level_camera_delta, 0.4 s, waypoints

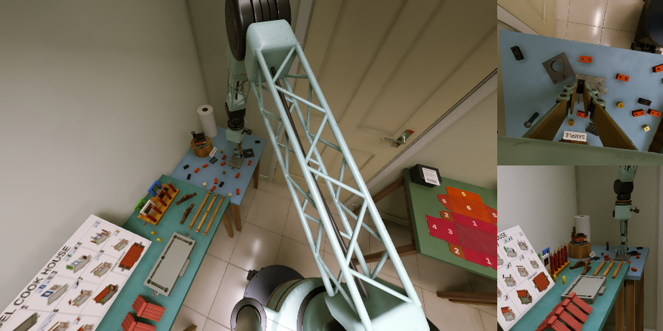R -66 874 706, 0 100 0, -34 0 -94, 16. Camera 944, 0 82 57, 100 0 0

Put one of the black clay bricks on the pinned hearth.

R500533500501500500493
